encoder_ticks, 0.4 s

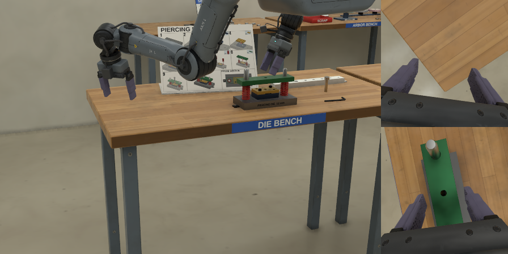R joints 86 61 -118 101 -38 6 -124, 469 -277 137, 14 41 -90, 95 -32 1, 72. L joints 25 -2 14 79 36 -102 71, 559 318 116, 11 -22 -97, -88 -48 1, 94. Torso joints 610. Base. Camera -956 1050 566, 78 -53 -32, -56 -83 -1
3024,2746,710,3202,1613,2116,642,72,2329,2029,2202,2948,2463,892,2861,94,610,0,0,2048

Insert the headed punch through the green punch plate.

3058,2914,753,3305,1572,2020,837,38,2330,2029,2201,2948,2463,892,2861,94,609,0,0,2048
